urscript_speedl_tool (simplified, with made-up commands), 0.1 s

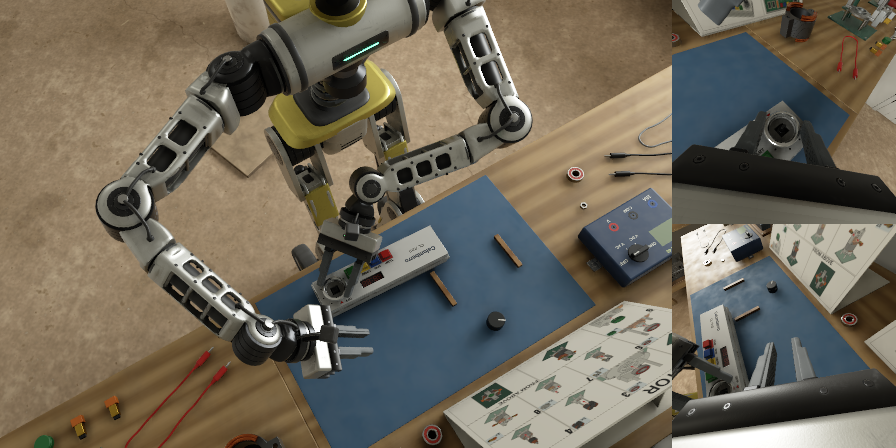R -38 977 272, 75 64 14, 18 0 -98, 22. L -92 1046 407, -35 60 -72, -90 -1 43, 49. Base. Camera 1958, -8 89 46, 100 9 0

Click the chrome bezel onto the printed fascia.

right: speedl(in_tool([0.000, 0.000, 0.000, 0.00, 0.00, 0.00]), a=5)
right: rq_move(203)
left: speedl(in_tool([-0.064, -0.001, 0.048, 0.00, 0.00, 0.00]), a=5)
left: rq_move(165)
set_base([0.000, 0.000, 0.00])
